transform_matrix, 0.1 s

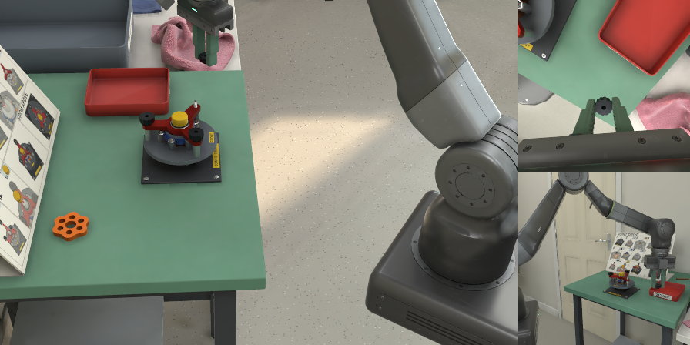R 649 -128 934, 0 0 -100, 96 -27 -1, 24. Base. Camera -81 912 1705, 38 -66 -64, -85 -52 3
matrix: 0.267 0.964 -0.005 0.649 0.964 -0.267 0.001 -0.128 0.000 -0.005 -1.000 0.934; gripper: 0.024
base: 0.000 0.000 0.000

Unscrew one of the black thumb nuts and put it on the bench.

matrix: 0.656 0.755 -0.005 0.654 0.755 -0.656 0.000 -0.135 -0.003 -0.003 -1.000 0.892; gripper: 0.020
